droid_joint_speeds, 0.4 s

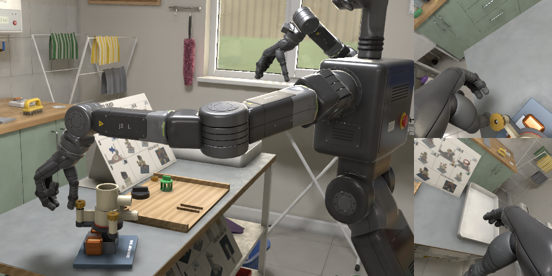R joints 96 51 -59 125 -102 106 -113, 392 -189 370, 0 0 -100, 100 0 0, 96, tips 15 -12 123, 21 106 124, 4 106 125, -13 107 122, -28 104 102. L joints 41 80 -40 67 80 -60 10, 433 658 126, -11 -9 -99, -91 -40 14, 31, tips 9 -25 123, 24 -71 125, 6 -70 125, -10 -41 66, -22 -40 59. Torso joints 367. Base. Camera -451 1283 539, 59 -77 -23, -79 -61 4

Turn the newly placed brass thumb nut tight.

[0.00, 0.00, 0.00, 0.00, 0.00, 0.00, 0.00, 0.00, 0.000, 0.000, 0.000, 0.000, 0.000, 0.000, 0.000, 0.000, 0.000, 0.000, 0.000, 0.000, 0.000, 0.000, 0.000, -0.10, 0.11, -0.03, 0.27, -0.02, 0.06, 0.24, 0.66, 0.013, 0.003, 0.001, 0.000, 0.000, 0.000, 0.000, 0.000, 0.000, 0.000, 0.000, 0.000, 0.000, 0.000, 0.000, 0.000, 0.000, 0.000, 0.000]
